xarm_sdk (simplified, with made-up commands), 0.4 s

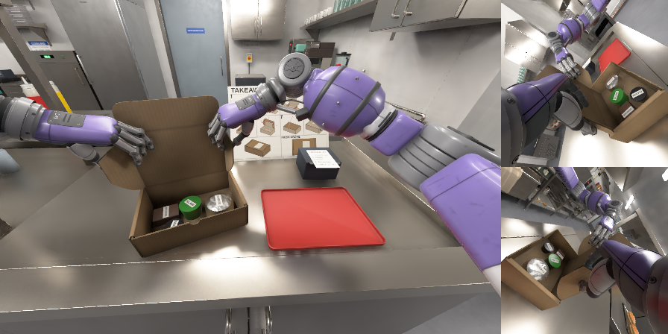R 581 -58 1073, 30 30 -91, -20 95 24, 9, tips 14 35 121, 21 57 122, 4 62 124, -12 64 122. L 557 164 1072, 35 -22 -91, -2 97 -24, 39, tips 15 -11 127, 21 -64 124, 4 -66 124, -12 -95 122. Base. Head -14 34. Camera 188 -22 1273, 80 -20 -56, -25 -97 0
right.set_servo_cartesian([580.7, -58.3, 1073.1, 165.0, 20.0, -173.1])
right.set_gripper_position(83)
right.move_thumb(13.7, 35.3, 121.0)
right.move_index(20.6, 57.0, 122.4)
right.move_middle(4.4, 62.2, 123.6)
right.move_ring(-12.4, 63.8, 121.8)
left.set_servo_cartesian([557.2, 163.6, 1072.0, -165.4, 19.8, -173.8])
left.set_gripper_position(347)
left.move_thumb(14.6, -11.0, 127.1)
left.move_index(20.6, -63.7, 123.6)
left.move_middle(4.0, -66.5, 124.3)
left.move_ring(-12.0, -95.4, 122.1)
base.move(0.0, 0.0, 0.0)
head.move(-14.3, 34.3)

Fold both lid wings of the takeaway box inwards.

right.set_servo_cartesian([580.6, -53.6, 1071.3, 165.0, 19.9, -173.1])
right.set_gripper_position(0)
right.move_thumb(17.2, 48.7, 117.7)
right.move_index(20.6, 50.1, 121.0)
right.move_middle(4.4, 54.9, 122.9)
right.move_ring(-12.2, 55.6, 121.5)
left.set_servo_cartesian([557.5, 159.2, 1069.9, -165.3, 19.9, -173.7])
left.set_gripper_position(141)
left.move_thumb(15.7, -21.0, 126.1)
left.move_index(20.6, -57.6, 122.7)
left.move_middle(4.0, -61.3, 123.7)
left.move_ring(-12.1, -93.4, 122.4)
